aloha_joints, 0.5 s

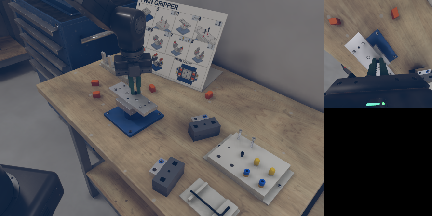R joints 20 45 89 0 46 -39, 503 -234 904, 0 0 -100, 33 -95 0, 9. Torso joints 494. Base. Camera -166 -437 1386, 77 13 -63, 16 -99 -1
[0.356, 0.786, 1.547, 0.000, 0.805, -0.688, 0.08, 0.494, 0.000, 0.000, 0.000]

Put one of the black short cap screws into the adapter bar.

[0.357, 0.788, 1.550, -0.004, 0.801, 0.491, 0.00, 0.494, 0.000, 0.000, 0.000]
